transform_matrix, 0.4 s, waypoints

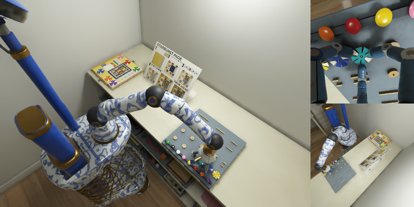R 353 -496 33, 0 0 -100, 71 70 0, 34, tips 0 -26 132, 21 12 133, -21 12 132. Base. Camera -65 -560 983, 42 45 -79, 73 -69 0
matrix: -0.705 0.709 -0.002 0.353 0.709 0.705 -0.004 -0.496 -0.002 -0.004 -1.000 0.033; gripper: 0.034; thumb: 0.000 -0.026 0.132; index: 0.021 0.012 0.133; middle: -0.021 0.012 0.132
base: 0.000 0.000 0.000

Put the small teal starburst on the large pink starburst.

matrix: -0.705 0.709 -0.002 0.352 0.709 0.705 -0.004 -0.496 -0.001 -0.004 -1.000 0.053; gripper: 0.030; thumb: 0.000 -0.025 0.132; index: 0.019 0.011 0.131; middle: -0.019 0.011 0.131
